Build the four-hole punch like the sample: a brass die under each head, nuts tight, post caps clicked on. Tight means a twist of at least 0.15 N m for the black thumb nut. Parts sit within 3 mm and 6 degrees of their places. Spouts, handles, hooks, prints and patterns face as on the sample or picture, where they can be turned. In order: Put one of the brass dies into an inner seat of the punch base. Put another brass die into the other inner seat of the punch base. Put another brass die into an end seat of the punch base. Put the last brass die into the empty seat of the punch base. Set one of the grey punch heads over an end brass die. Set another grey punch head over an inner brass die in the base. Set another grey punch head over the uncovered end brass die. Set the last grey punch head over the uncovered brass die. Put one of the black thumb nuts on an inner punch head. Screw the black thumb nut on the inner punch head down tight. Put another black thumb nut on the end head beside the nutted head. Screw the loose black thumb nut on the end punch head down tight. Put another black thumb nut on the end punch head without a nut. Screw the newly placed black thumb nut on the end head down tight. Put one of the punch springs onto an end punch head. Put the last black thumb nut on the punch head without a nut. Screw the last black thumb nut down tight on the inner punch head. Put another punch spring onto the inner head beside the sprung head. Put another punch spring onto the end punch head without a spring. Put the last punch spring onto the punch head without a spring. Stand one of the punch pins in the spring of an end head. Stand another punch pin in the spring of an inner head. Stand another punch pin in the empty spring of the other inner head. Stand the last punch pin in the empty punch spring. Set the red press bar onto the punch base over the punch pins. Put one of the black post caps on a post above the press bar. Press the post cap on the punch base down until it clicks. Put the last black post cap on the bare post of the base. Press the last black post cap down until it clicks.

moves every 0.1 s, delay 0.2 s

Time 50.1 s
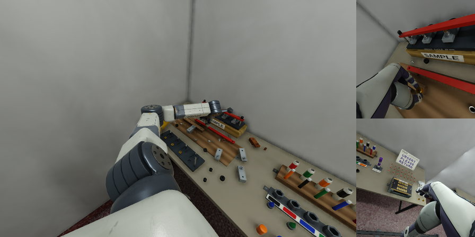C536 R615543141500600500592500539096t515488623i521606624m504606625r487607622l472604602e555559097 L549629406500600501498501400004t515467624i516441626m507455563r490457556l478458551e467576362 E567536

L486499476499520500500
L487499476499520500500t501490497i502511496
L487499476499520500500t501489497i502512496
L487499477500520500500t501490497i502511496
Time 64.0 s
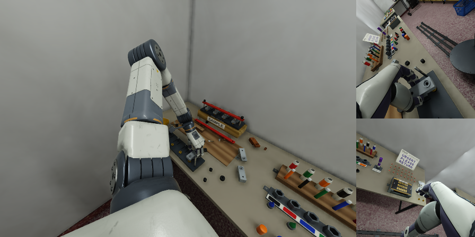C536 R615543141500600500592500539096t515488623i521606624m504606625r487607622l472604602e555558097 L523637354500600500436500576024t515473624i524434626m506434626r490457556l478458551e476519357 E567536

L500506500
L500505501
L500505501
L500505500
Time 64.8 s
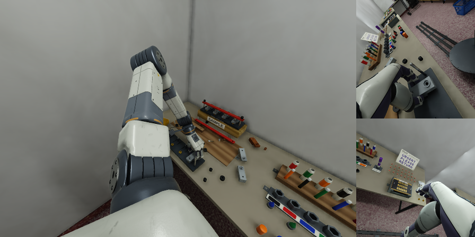C536 R615543141500600500592500539096t515488623i521606624m504606625r487607622l472604602e555558097 L523642355500600500436500577024t515473624i524434626m506434626r490457556l478458551e476523359 E567536

hold
hold
L500500500
hold
hold
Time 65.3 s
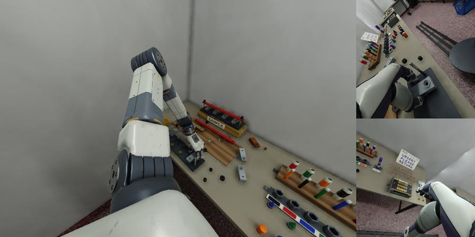C536 R615543141500600500592500539096t515488623i521606624m504606625r487607622l472604602e555559097 L523643355500600500436500576024t515473624i524434626m506434625r490457556l478458551e476523359 E567536

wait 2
L500500500
hold
R499500499
hold
Lt502484496i499509497m500507497
L500501500t500496499i500502499m500502499
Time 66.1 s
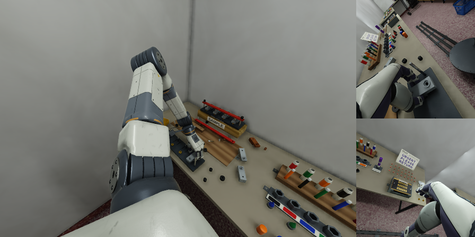C536 R615543140500600500592500539096t515488623i521606624m504606625r487607622l472604602e554559097 L523643355500600500436500576024t515473624i524434626m506434626r490457556l478458551e476523359 E567536

Lt500501500i500498500m500499500
L500501501t500503500i500496500m500496500
Lt500506500i500492500m500493500r500501501l500500501
Li500494500r500502504l500502504
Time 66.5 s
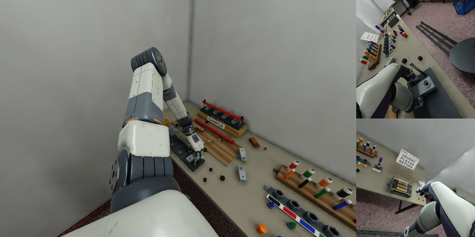C536 R615543140500600500592500539096t515488623i521606624m504606625r487607622l472604602e554559097 L523643355500600500436500576029t515476625i524432626m506432626r490457556l478458551e476523359 E567536

Lt500502500i500497500m500497500l500501503
Lr500501507l501502505
Li500501500m500501500l500500503
Lt500499500l500500503
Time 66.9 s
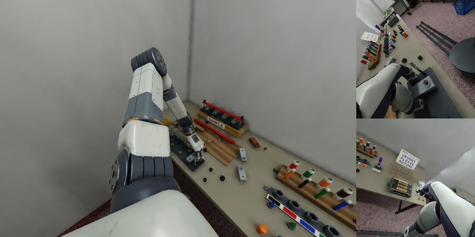C536 R615543140500600500592500539096t515488623i521606624m504606625r487607622l472604602e554559097 L523643355500600500436500576038t515480625i524427626m506427625r490459560l478460555e476524359 E567536

L500498500r500500502l500500502
L500491500r500500502
L504483500500499500500t500502500i500498500m500498500l501500501
L516474500501497500500l501500501
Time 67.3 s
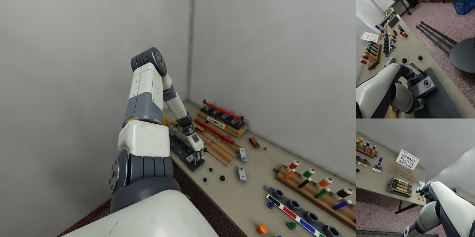C536 R615543140500600500592500539096t515488623i521606624m504606625r487607622l472604602e554559096 L523642355500600500436500576037t515479625i524427626m506428625r490459565l478460558e476522358 E567536

L529471501502494500500m500498500
R501500500 L541477503503490500500l500501501
L548486504503488500500l500501501
L550492505503487500500
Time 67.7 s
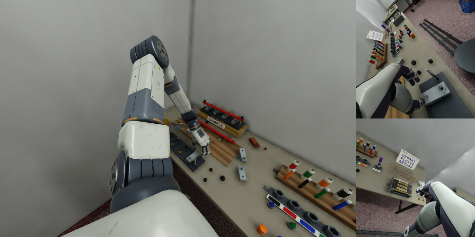C536 R615543141500600500592500539096t515488623i521606624m504606625r487607622l472604602e555559097 L534631356500600503429498571040t515481625i524425626m506425625r490459566l479460559e480514355 E567536

L550494505504486500500
L548496504505485500500
L548498503505485500500
L548500503505484500500
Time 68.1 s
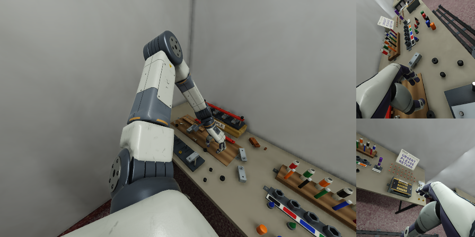C536 R615543141500600500592500539096t515488623i521606624m504606625r487607622l472604602e555559096 L554628357498600508417494555041t515481625i524425626m506425625r490459566l478461560e493513353 E567536

L549501504505484500500
L549502505504485501500
L547503504504487501500
L539504503503489501500e532507490
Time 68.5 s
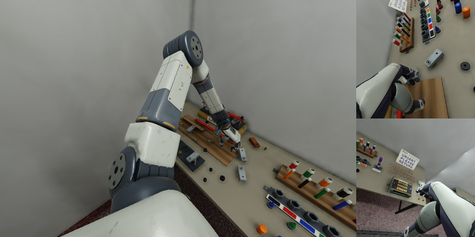C536 R615543141500600500592500539096t515488623i521606624m504606625r487607622l472604602e555559097 L574629359494599513407490535041t515481625i524425626m506425625r490459566l478461560e509513349 E567536

L529504502502492500500e517511498
L524504503502494500500e510514503
L524506503502495500500e509515504
L527511503502494500500e512521505
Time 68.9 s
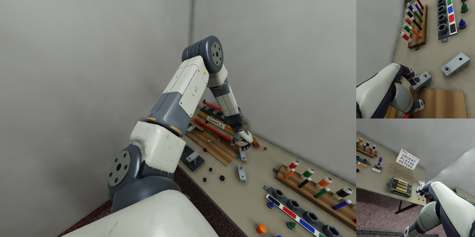C536 R615543141500600500592500539096t515488623i521606624m504606625r487607622l472604602e554559097 L588630360491598516403487523041t515481625i524425626m506425625r490459566l478461560e519517346 E567536

L528515502501494501500e513525505
L521516502501495501500e511523504
L510513501e507515502
L502508500
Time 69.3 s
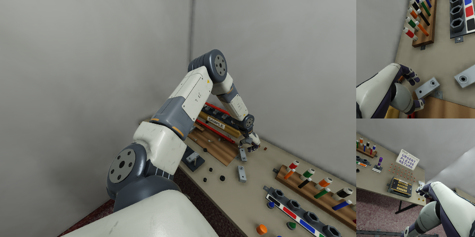C536 R615543141500600500592500539096t515488623i521606624m504606625r487607622l472604602e554559097 L598636361488598517402486515041t515481625i524425626m506425625r490459566l478461560e524526348 E567536

hold
hold
hold
hold
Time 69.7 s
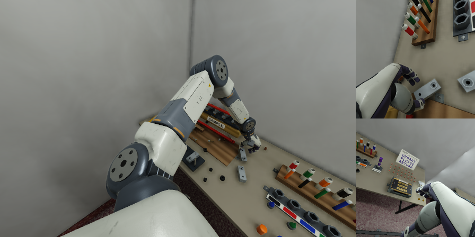C536 R615543141500600500592500539096t515488623i521606624m504606625r487607622l472604602e555558097 L599638361489598517402486514041t515481625i524425626m506425625r490459566l478461560e526528348 E567536

L498505502503499497500e500501501
L497507501504499495500e500501501
L497506500502500496500
hold
hold
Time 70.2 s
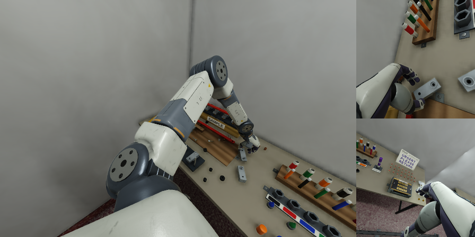C536 R615543141500600500592500539096t515488623i521606624m504606625r487607622l472604602e555559097 L598640361493598521401490513041t515481625i524425626m506425625r490459566l478461560e525528349 E567536

hold
Lt500494500i500506500m500505500
L500500500
Li500506500m500505500
